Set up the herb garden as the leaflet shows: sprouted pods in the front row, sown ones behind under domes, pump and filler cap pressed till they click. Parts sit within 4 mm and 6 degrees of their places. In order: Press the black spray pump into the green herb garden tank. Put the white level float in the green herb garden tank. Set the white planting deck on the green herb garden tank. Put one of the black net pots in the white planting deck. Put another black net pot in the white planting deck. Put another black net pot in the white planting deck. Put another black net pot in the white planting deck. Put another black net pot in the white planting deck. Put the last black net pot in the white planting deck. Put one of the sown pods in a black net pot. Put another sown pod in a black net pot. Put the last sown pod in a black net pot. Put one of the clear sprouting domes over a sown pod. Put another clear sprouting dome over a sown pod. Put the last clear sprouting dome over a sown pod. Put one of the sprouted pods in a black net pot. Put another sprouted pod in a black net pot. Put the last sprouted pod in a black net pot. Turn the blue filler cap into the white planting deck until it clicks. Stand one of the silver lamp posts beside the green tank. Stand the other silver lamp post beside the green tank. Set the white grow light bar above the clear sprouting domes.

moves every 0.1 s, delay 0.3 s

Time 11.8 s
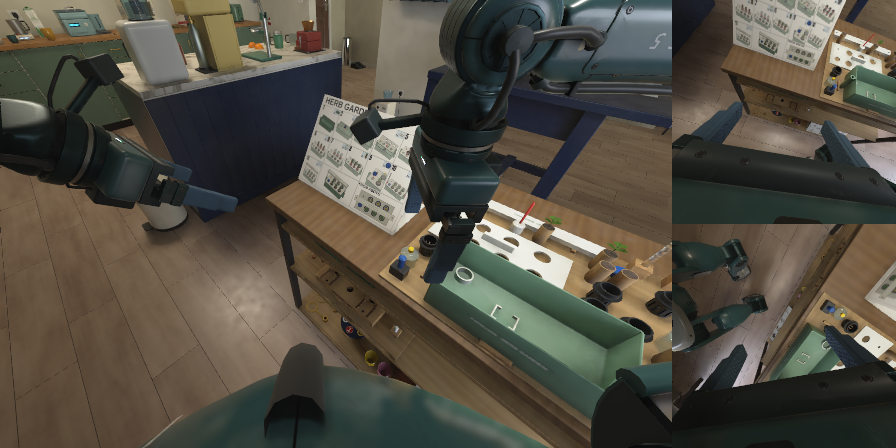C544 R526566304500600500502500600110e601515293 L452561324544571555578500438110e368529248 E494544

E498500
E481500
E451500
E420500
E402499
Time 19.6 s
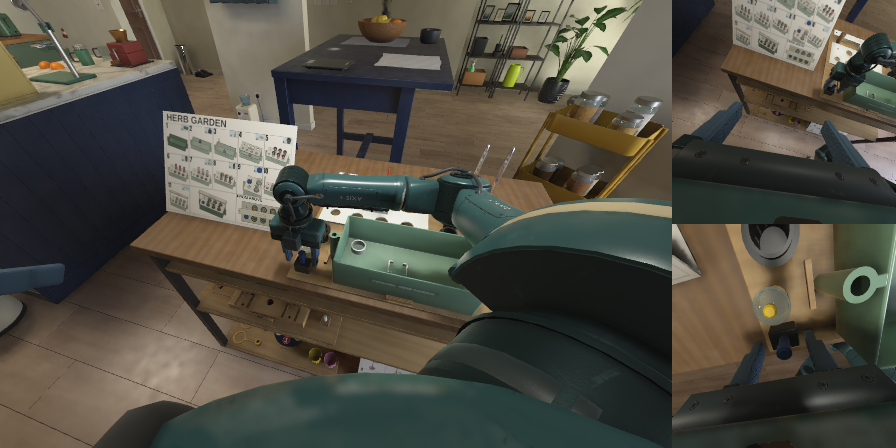C543 R478629344499600499596501473056e553574335 L411561289512571569599500483110e374530183 E465544

hold
hold
hold
R500498500
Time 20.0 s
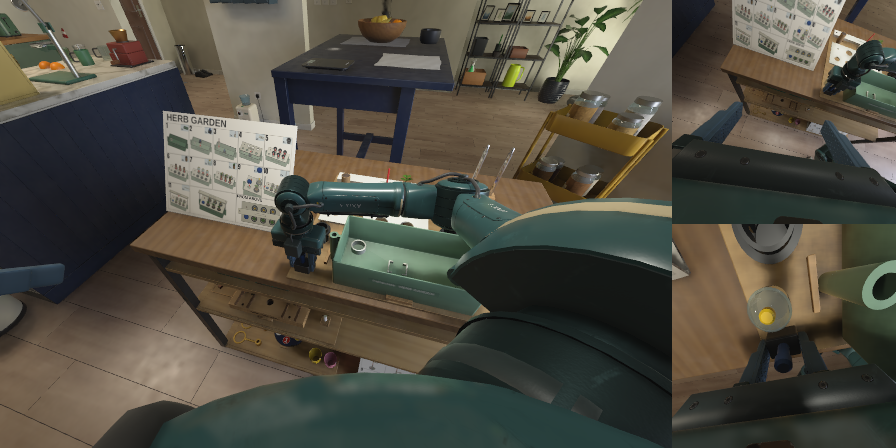C543 R478633344499600499596501473039e553576335 L411561289512571570599500483110e374530183 E465544

R500490500
R500478500
R501460500
R504447500499500499500e500476509
R517444500497500498500
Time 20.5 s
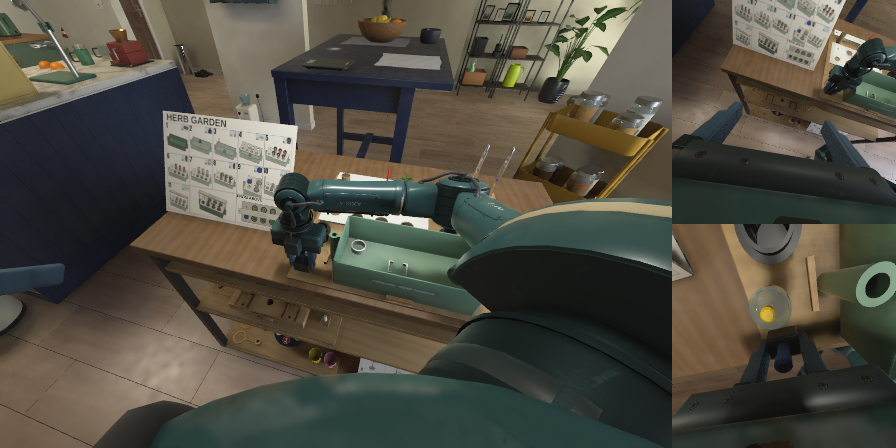C543 R478629344499600499596501473039e553574335 L411561289512571569599500483110e375530183 E465544

R532454499496500498500
R549474498496500498500
R560495498496500498500
R564509498496500498500
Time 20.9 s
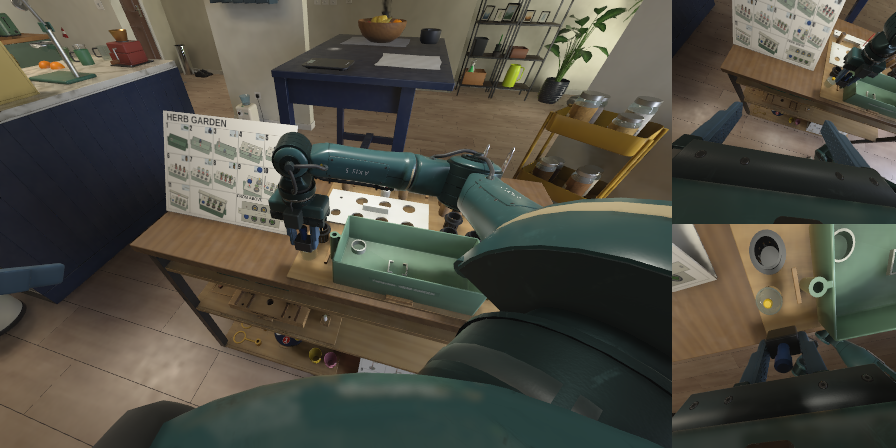C543 R484608344500600497596499473039e558565338 L411561289512571570599500483110e375530183 E465544

R565514497496500498500
R563516497496500498500
R561519498496500498500
R556527498497500498500
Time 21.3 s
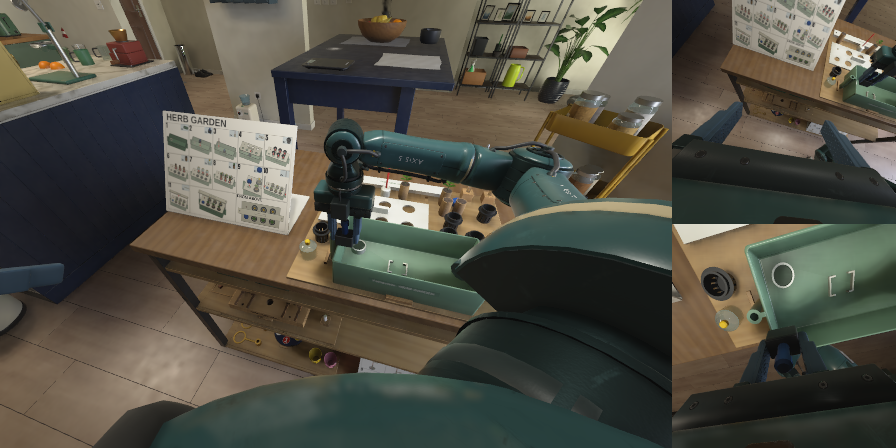C543 R510609343503600492596495473039e582560330 L411561289512571570599500483110e374530182 E465544

R548533498498500498500
R530530499499500499500
R514523500
R504513500
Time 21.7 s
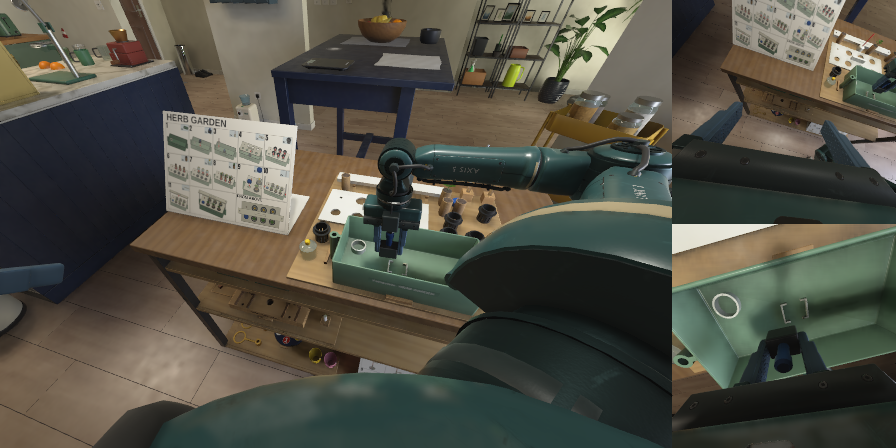C543 R533619342505599487596492473039e598552318 L411561289512571570599500483110e374530183 E465544

R501507500
hold
hold
hold
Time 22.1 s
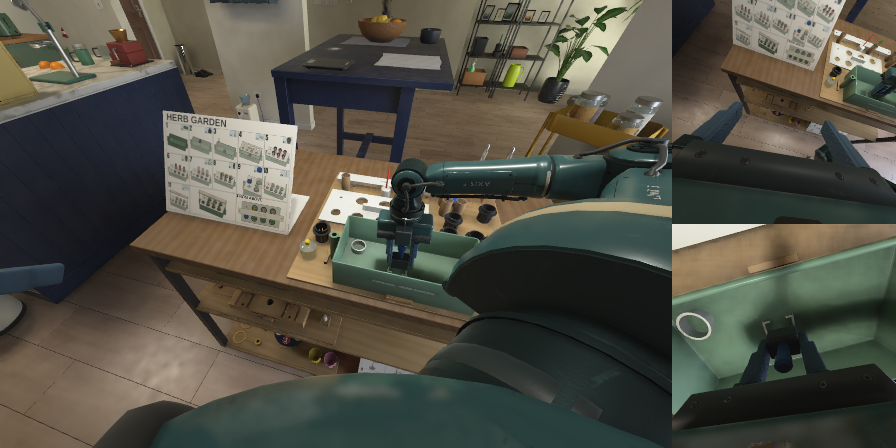C543 R537626342505599487596491473039e599552317 L411561289512571569599500483110e375529183 E465544

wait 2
R500503501
R500507502500501501500
R500508502
R500507501
R499504502
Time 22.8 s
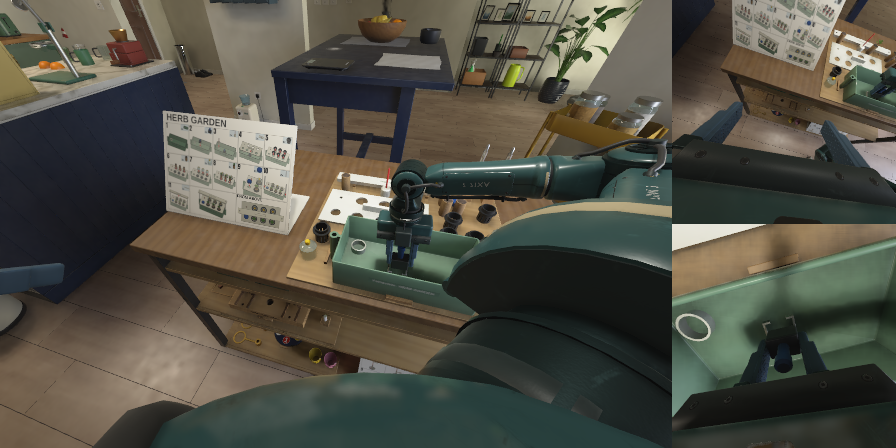C543 R537627343505599487596491473039e599552317 L411561289512571570599500483110e375529183 E465544

R498502504501500500500
R498501503505500502500
R499502502510500504500
R500504501511500504500
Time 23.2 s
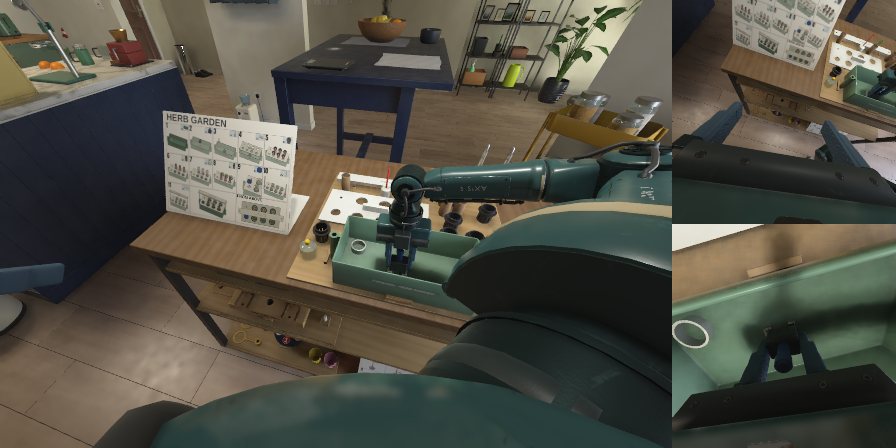C543 R537630343504599487596492472039e598553318 L411561289512571570599500483110e375529183 E465544

R500504501508500504500
R499502501504500502500
R499500501502500501500
hold
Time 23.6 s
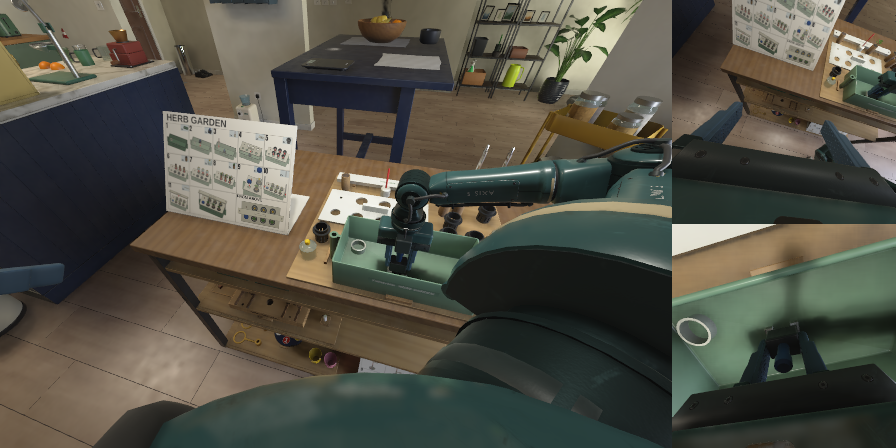C543 R537631343501600498596499472039e601550315 L411561289512571570599500483110e374530183 E465544

hold
R500503501
R500507500
R500509500
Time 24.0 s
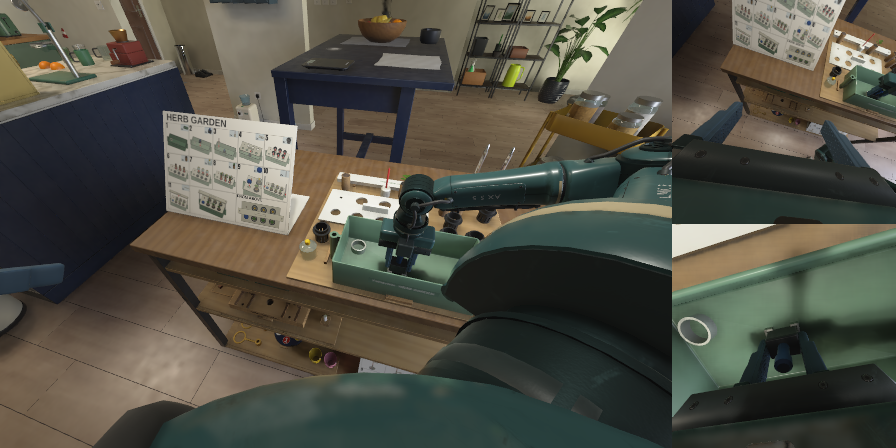C543 R537631343499600500596501472039e602550315 L411561289512571570599500483110e374529183 E465544

R500510500
R500510500
hold
hold
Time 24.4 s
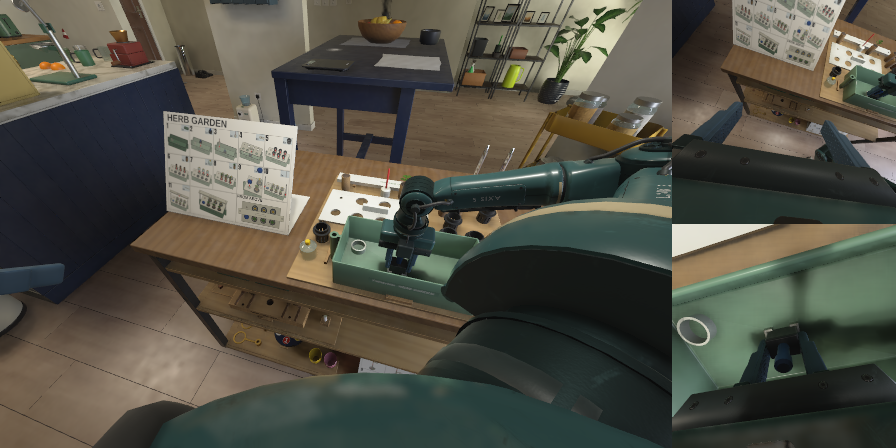C543 R537632344499600501596501472039e602550315 L411561289512571570599500483110e375530183 E465544

R500505500
R500500500500500500511
hold
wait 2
R500498500
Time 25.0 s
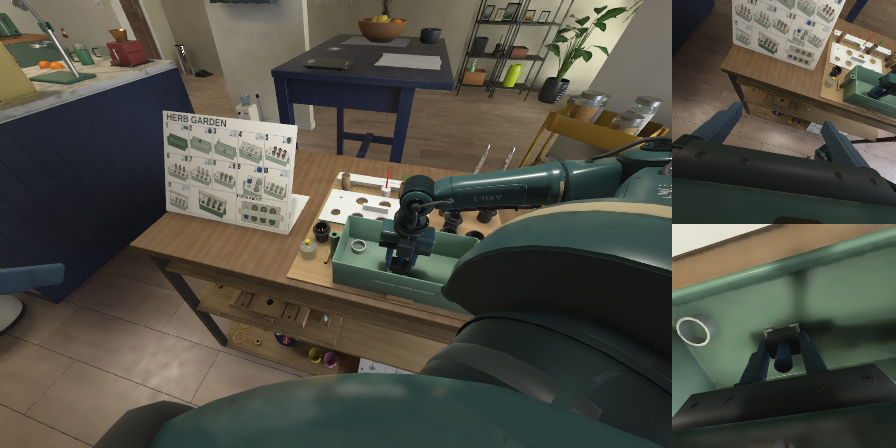C543 R537632343499600501596501472049e602550314 L411561289512571569599500483110e374529182 E465544

R500489500
R500477502
R500462510501498500500
R501453521502496499500
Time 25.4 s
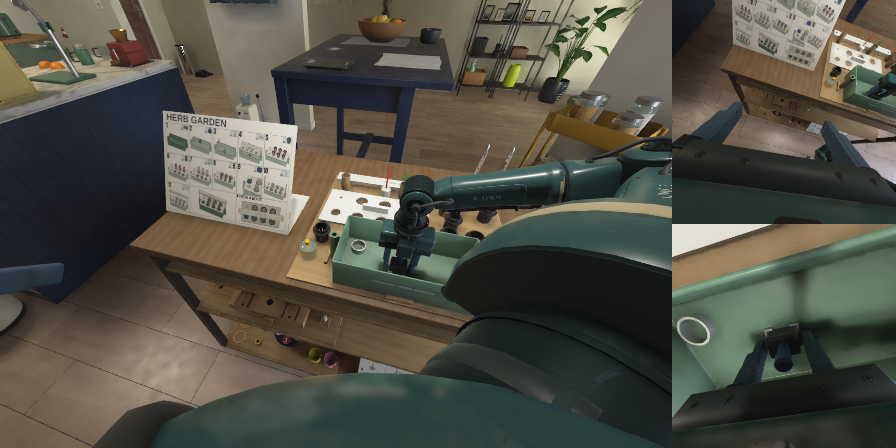C543 R537630343499600501596501472050e602549314 L411561289512571570599500483110e375529182 E465544

R503458538503494499500
R503471553503493499472
R503486563503491499500
R502494567504491499500
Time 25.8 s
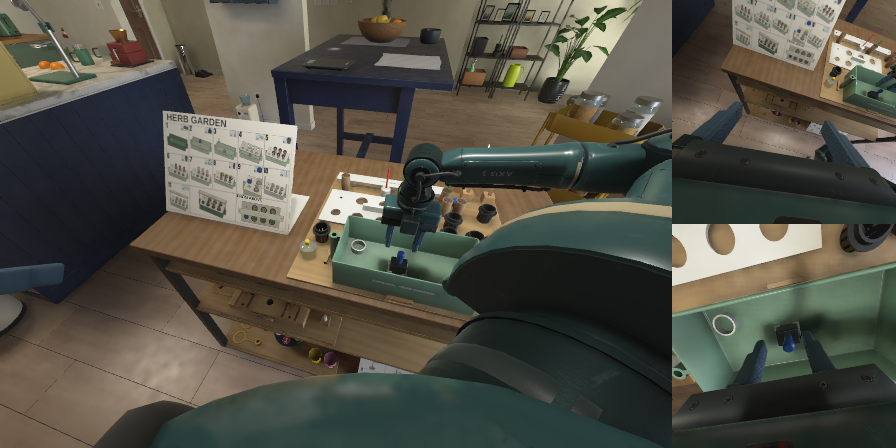C543 R537613352500600504597501477050e603546314 L411561289512571570599500483110e375529183 E465544

R503497568505491499500e474515523
R503498568506490499500
R503498569506490499500
R502499566505491499500
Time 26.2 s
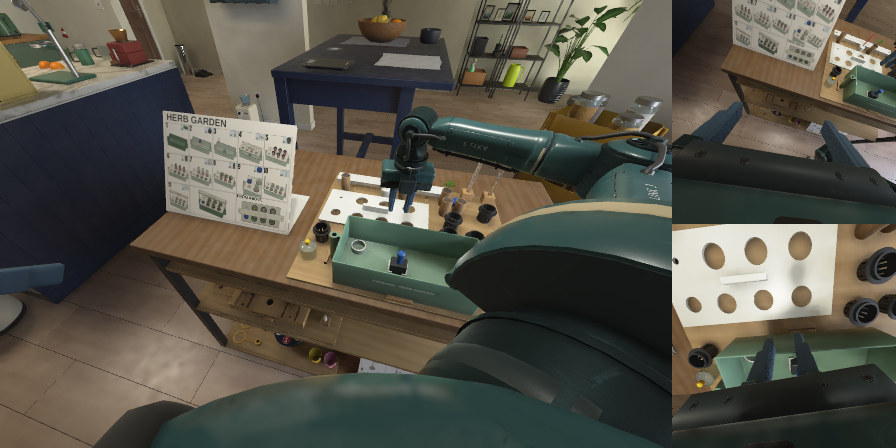C543 R538609378500600508599501489022e594553322 L411561289512571569599500483110e375529183 E465544

R502498562505493499500
R502498559505494500500
R502498548504495500500
R502499535
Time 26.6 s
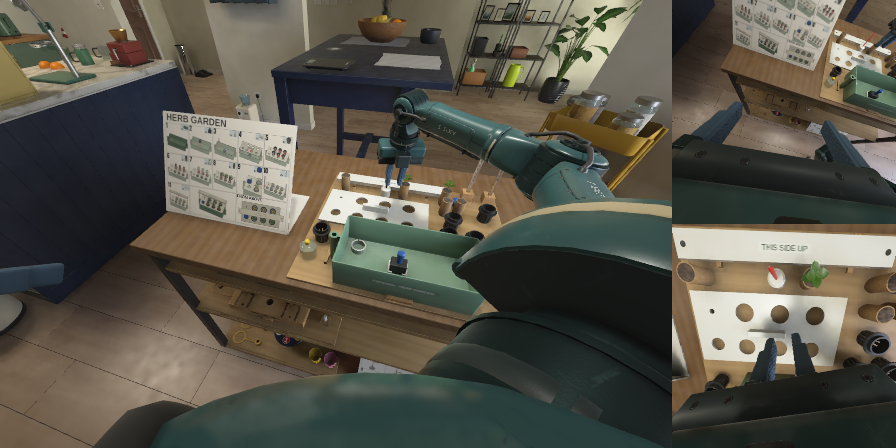C543 R539608405499599514600501502022e578558332 L411561289512571570599500483110e375529183 E465544

R501500521502498499500
R501500512
hold
hold
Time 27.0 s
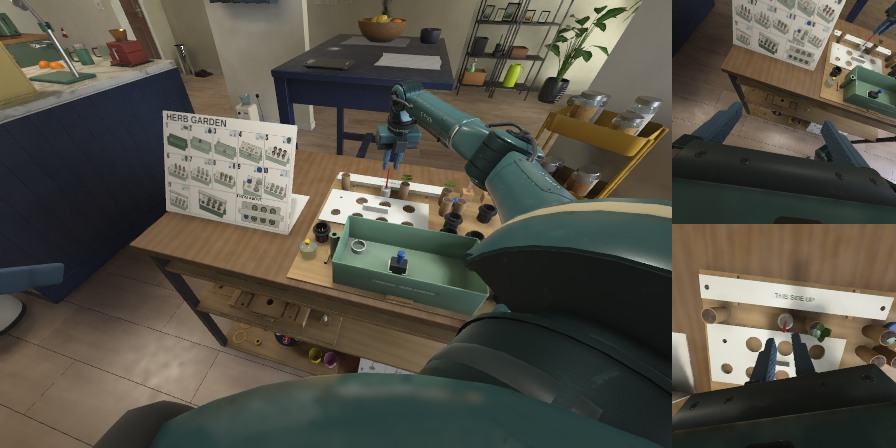C543 R540607419498599516600501507022e563556338 L411561289512571570599500483110e375529183 E465544

hold
hold
hold
R500506501
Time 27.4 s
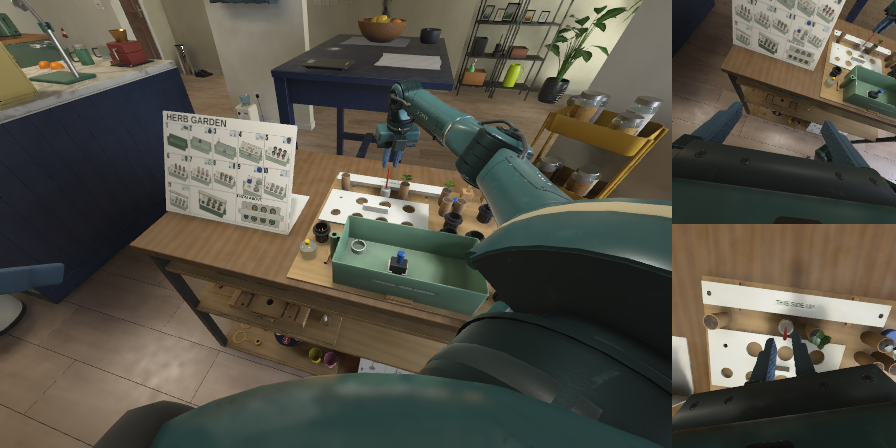C543 R540607421498598517600500508022e562556339 L411561289512571570599500483110e375529183 E465544

R501513501
R500522500500501500500
R500527500
R500524500
R500518500501500500478
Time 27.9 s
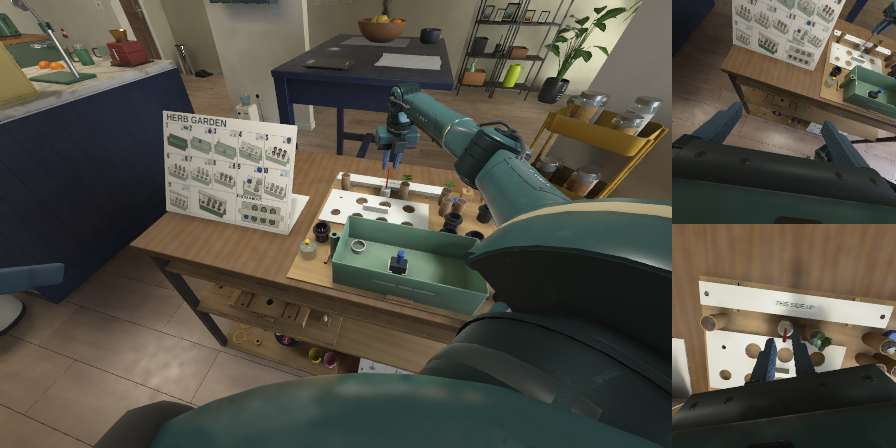C543 R541611421498598517600500508022e561558339 L411561289512571570599500483110e375529183 E465544

R500509500
R500503500
hold
hold
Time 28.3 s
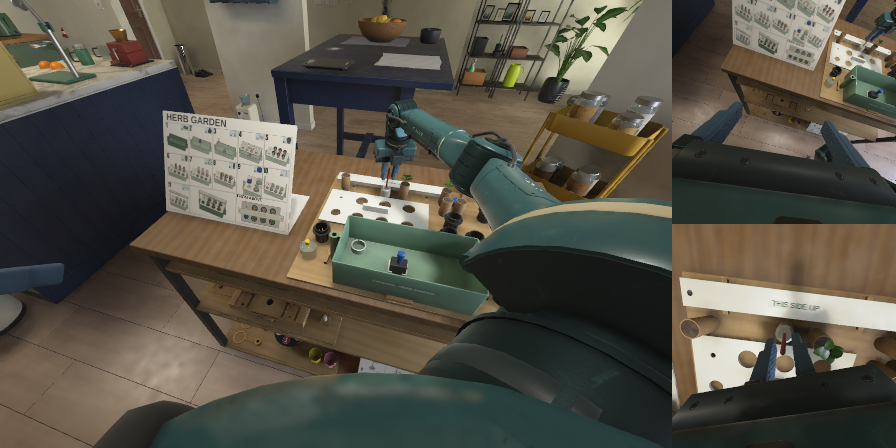C543 R540620421499598518600500507017e560561338 L411561289512571569599500483110e375529183 E465544

hold
R500498499
R499492496
R496484491
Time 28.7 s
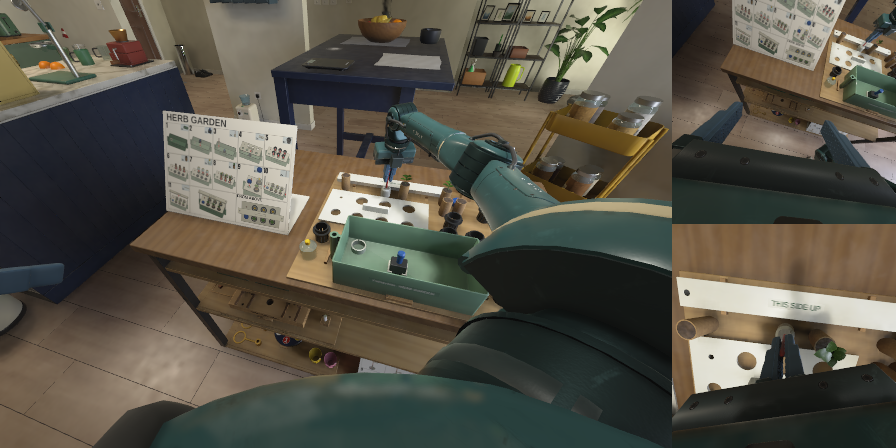C543 R540620421499598518600500507005e560561338 L411561289512571570599500483110e375529183 E465544

R491476479500498501500
R486473467499496501500
R482471457499495500500
R479469452499494500500
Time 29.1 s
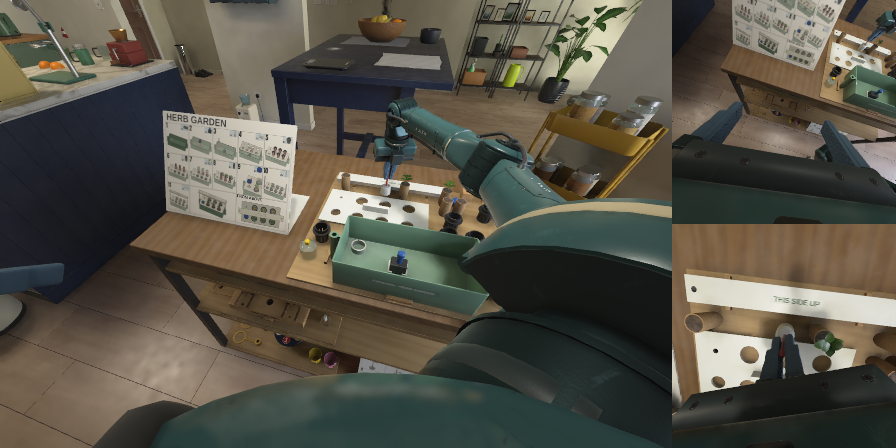C543 R538614417498598519600500508005e567560336 L411561289512571569599500483110e375529182 E465544

R477468448499493500500
R477467447499492500500
R477467447498492500500
R477466448498492500500
